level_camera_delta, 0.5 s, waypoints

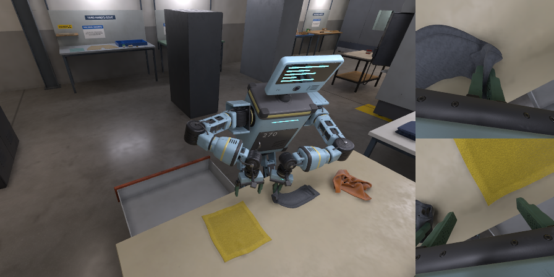R 222 822 775, 0 100 0, -98 0 -17, 110. L 397 886 849, -9 100 -3, -96 -8 27, 9. Base. Camera 1756, 1 54 84, 100 -2 0

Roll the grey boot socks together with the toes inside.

R500501500500500500501 L561490503502456555496 B500500500
